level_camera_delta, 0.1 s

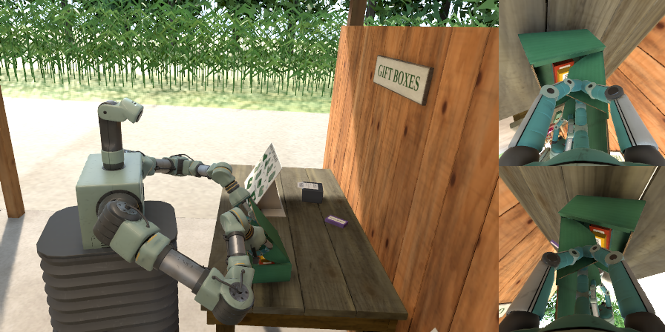R 96 760 1133, 49 73 48, -83 23 50, 1, tips 0 -4 146, 6 4 146, -11 8 147. L 61 760 1349, 62 73 -30, 63 -23 74, 0, tips 0 5 146, 6 -3 146, -10 -8 148. Base. Camera 904, 2 36 93, 100 -5 0

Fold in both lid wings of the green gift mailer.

R489525497500497497506t500515491i482489487m519487486 L489525499501503497506t500486492i482509488m521514486 B500500500
